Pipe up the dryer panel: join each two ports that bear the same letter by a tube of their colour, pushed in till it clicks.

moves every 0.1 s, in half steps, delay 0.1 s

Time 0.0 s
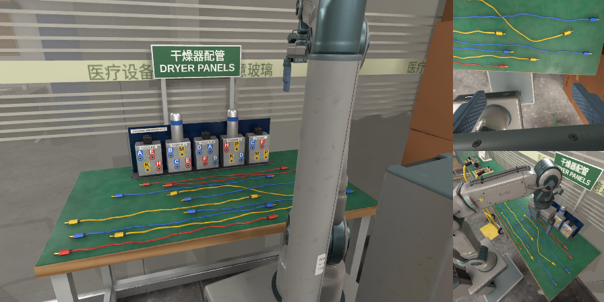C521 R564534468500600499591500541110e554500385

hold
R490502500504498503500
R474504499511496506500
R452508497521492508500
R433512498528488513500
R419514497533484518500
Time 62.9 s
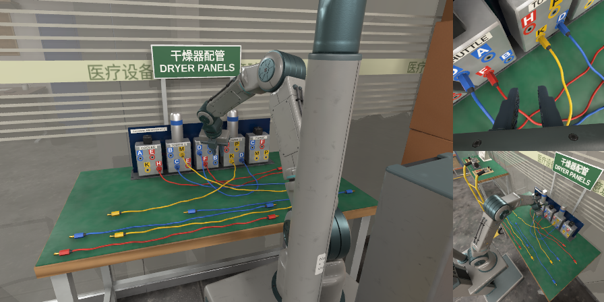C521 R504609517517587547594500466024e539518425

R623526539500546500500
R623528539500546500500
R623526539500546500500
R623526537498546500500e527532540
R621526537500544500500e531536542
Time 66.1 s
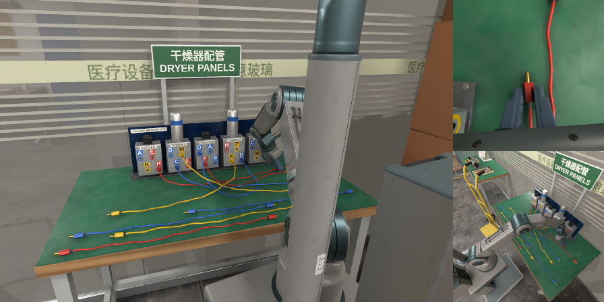C521 R567634537545587522543500410014e551538447

R472454476500468500500
R452458475500458500500
R437464476500452500500e506452454
R431472477500450500500e508460459
R429476479500450500500e505464462
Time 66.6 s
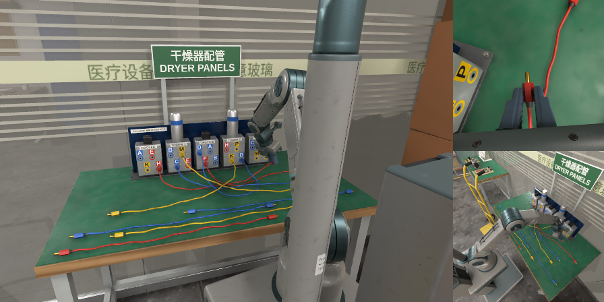C521 R555623531535587536572500431014e552525435

R425476478500448500500
R425476478500448500500
R427476476498450500500
R425476476498450500500
R425476478500448500500
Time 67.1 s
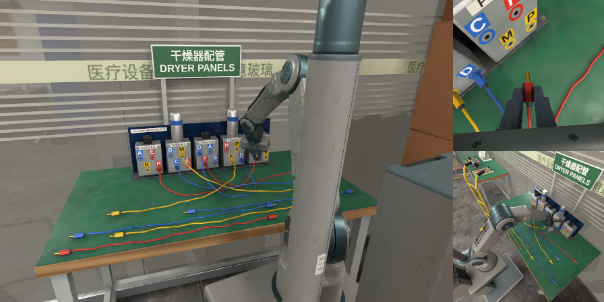C521 R535616524514587548596499473014e553517426

R426478480500448502500
R425480486500450502500
R426486505500454500500e527514517
R431494524500460500500
R448504539500474500500
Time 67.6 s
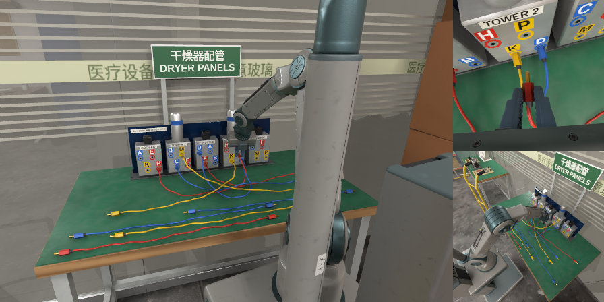C521 R514611522491587549598500519014e559519428

R464508542500486500500
R481506527
hold
hold
hold
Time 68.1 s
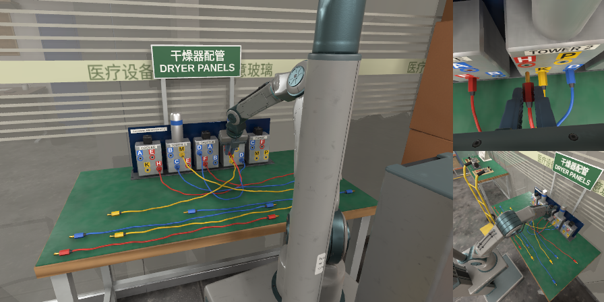C521 R508612529486587548596500528014e559524434

hold
R499500506500498500500
R498498512500496502500
R497500516
R495500515
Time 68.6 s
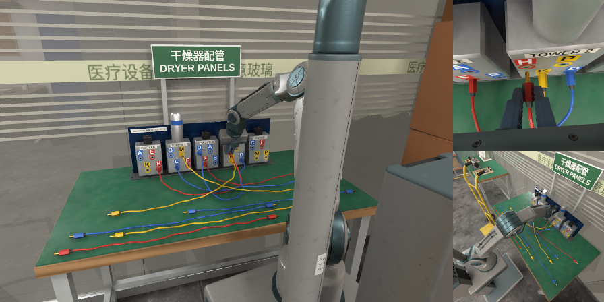C521 R508612530485587548596500530014e560525435

R493500517
R494500521
R494500523
R494500521
R494500521
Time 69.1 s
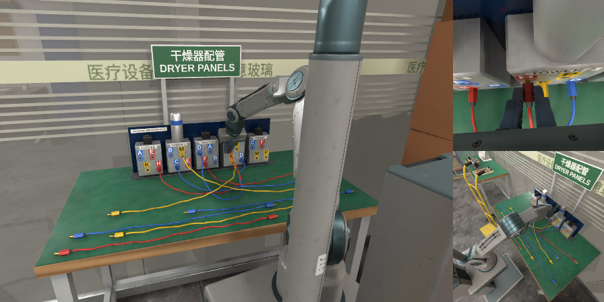C521 R506612535485587547595501530014e559529439

R494500519504500501500
hold
hold
R498500510
R502502500
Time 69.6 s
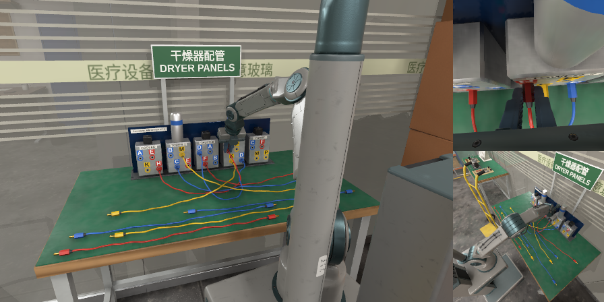C521 R506612535485588546596500529014e559529439

R502502498
hold
hold
hold
R500500500500500500510
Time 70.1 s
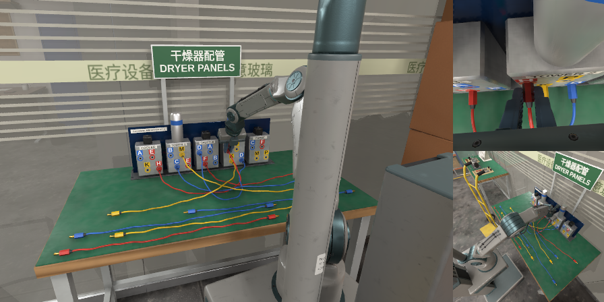C521 R506612535484586548595501530014e559528438

R500500498500500500506
hold
hold
hold
hold
R507480483500508500500
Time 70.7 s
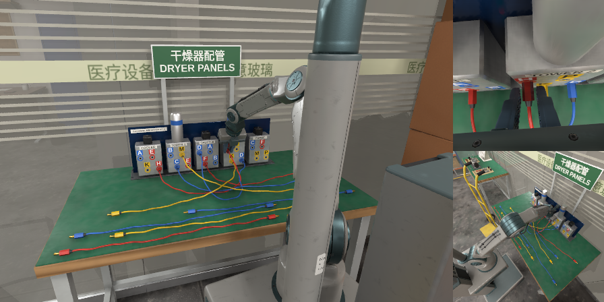C521 R506612535484586548595501530020e559527438

R519464463500516500500
R542460447500530500500e495446440
R566470441498542500504e490446431
R582488444498548500500e486454434
R591504450500552500500e485466448
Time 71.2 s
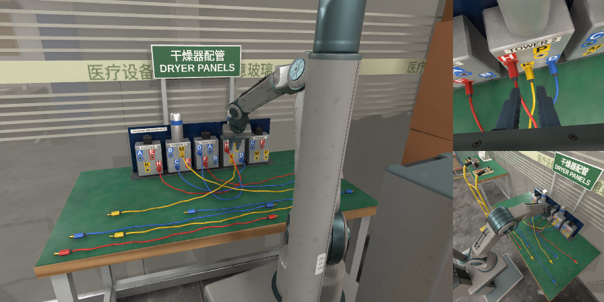C521 R515605524495586550600501509024e557517425

R595516459500554500500
R598522463498554500500
R598526463498552500500
R600528464498552500500
R600526464500554500500
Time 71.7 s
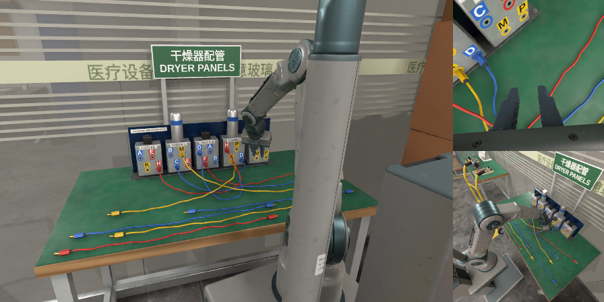C521 R544610512522587545590501456024e554510415

R598526463500554498500
R598526463498554498500
R598528463498552500500
R598528463500552500500e519510516
R596526465500552500500
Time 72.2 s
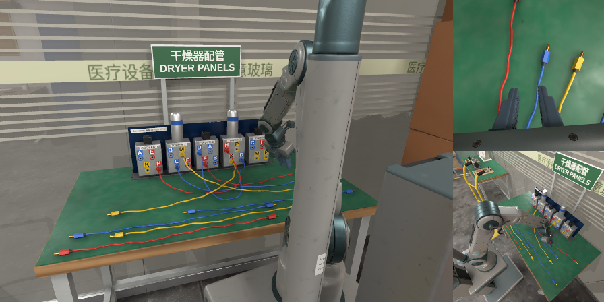C521 R569616503540587530561500421024e555511416

R587524467500548500500
R572520473500540500500
R555514478500530500500
R539510485500520500500
R520504493500510500500
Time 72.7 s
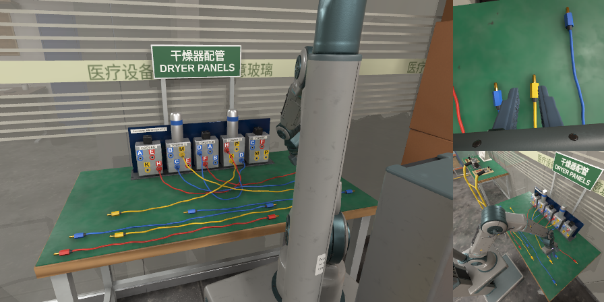C521 R591622494548587511522500403024e560514421

hold
R500500500
hold
R500504500
R494518499
R490534498
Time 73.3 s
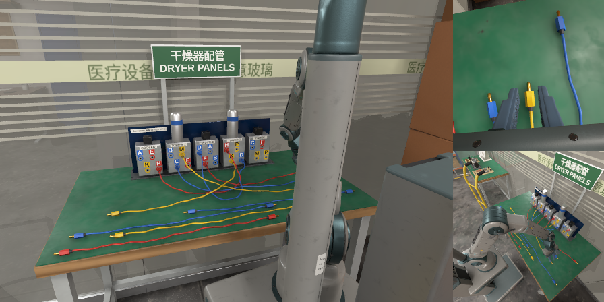C521 R593623494549587510520500402024e560514421

R490540500498500500500
R492538499
R496532499
R498524500
R498514500
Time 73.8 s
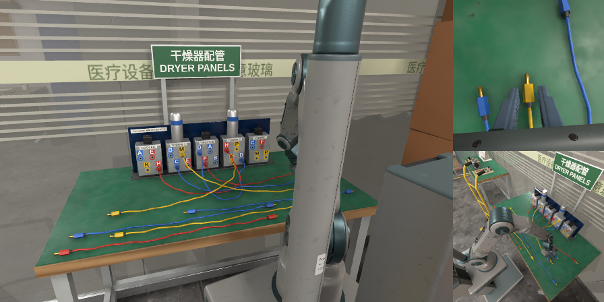C521 R591633493549587509520499402024e559518427

hold
hold
hold
R500500500500500500476
hold
hold
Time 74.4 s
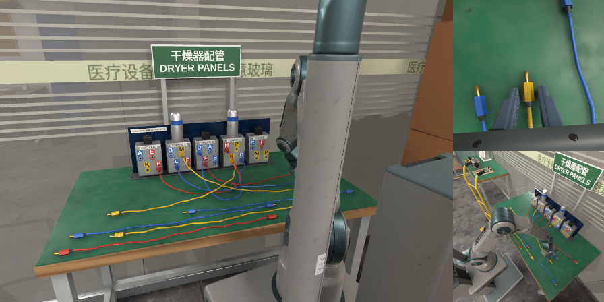C521 R590634493549587509520499402024e558519428

hold
R497488504500494500500
R494468509500482500500
R483460517500468500500
R470466531500458500500e507482475
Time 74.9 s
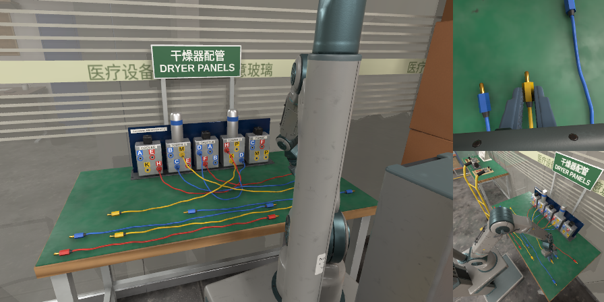C521 R589630495548587514529499404014e558516424

R457478543500450500500e507490485
R452488550500446500500e505496493
R448494551502446500500e506500499
R448496551502446500500
R448494551500444500500
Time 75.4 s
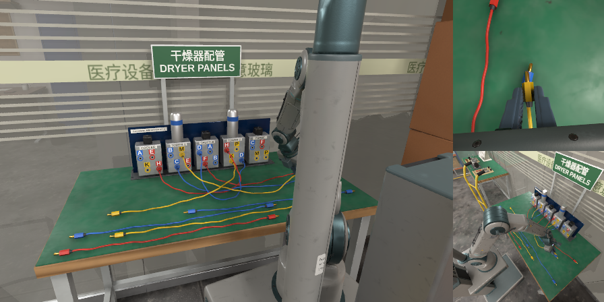C521 R577626507536587535570500429014e560515422

R447494553500444500500
R448494551500444500500
R448496551500444500500
R448496551500446500500
R445496553502446500500
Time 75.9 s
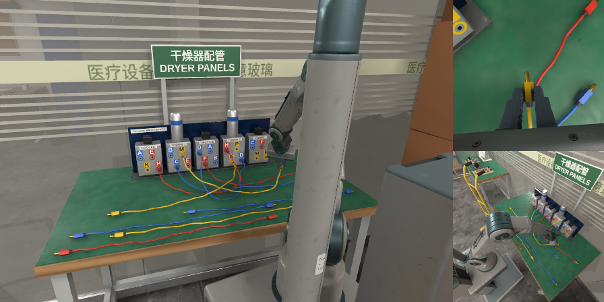C521 R562624521514587548597499474014e568519426

R443500553502446500500e566544530
R443504555500446500500e570558539
R447508555500452502500e553562542
R450510550500462502500e533560543
R463510534500476500500e516544534
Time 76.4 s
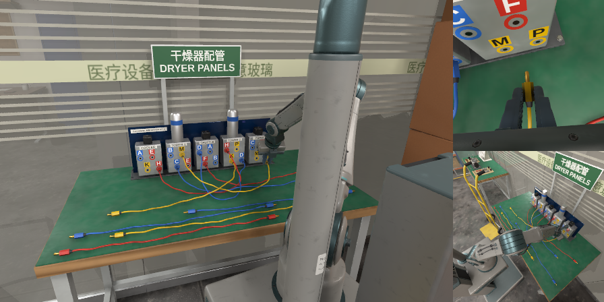C521 R547625536489587548598500521014e583534437

R485506516e505520515
R495502503502498500500
hold
hold
R499498504
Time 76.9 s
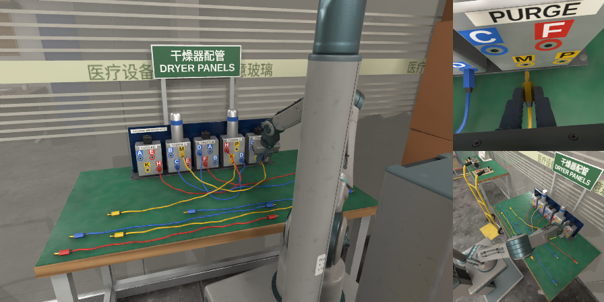C521 R544626539486587548596500528014e583536439

R496498509
R494500513
R495500515
R495500517
R492500521
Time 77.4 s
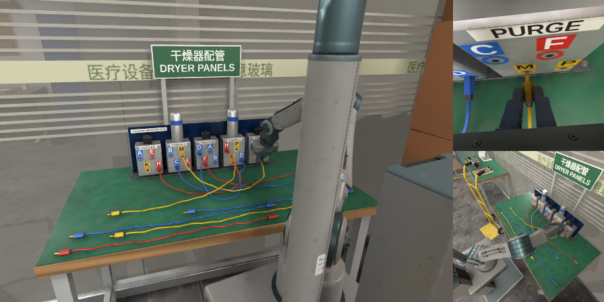C521 R543626542486587548596500528014e582539441

R494500523
R493500525
R493500525
R494500523
hold
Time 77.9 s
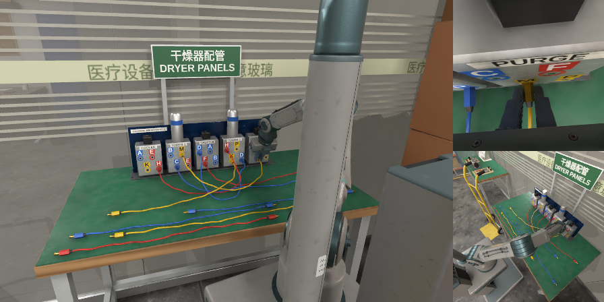C521 R542626545486588546596500528014e581541444

hold
R499500508
R500500500
R500500498
R500500498
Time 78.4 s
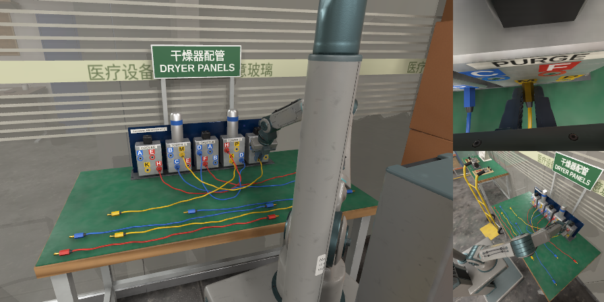C521 R542626545486587547596500528014e581540443

hold
hold
R500500498500500500510
R500500498500500500506
hold
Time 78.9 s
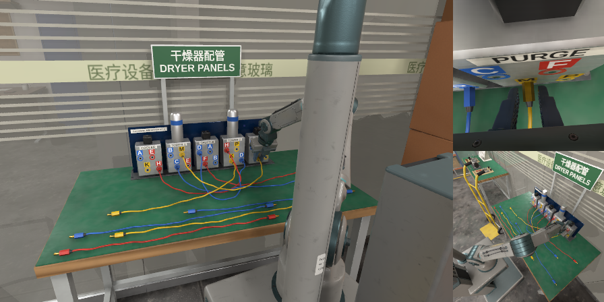C521 R542626545486587548596500528020e581540443

hold
hold
hold
R505480483500508500500
R513462462500518498500
R524460447500530498500
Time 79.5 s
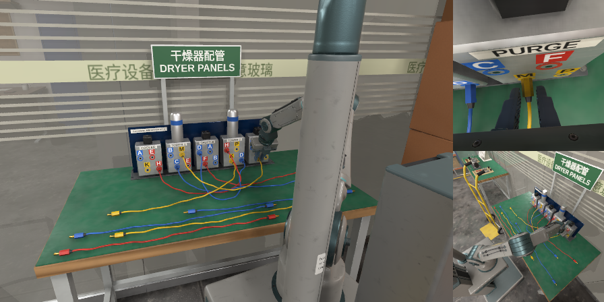C521 R543624542488587548597500524020e581538441

R531472445500542500500e462434450
R540484448500550502500
R546492452500552500504
R548498458500554500500
R552502461500554500500
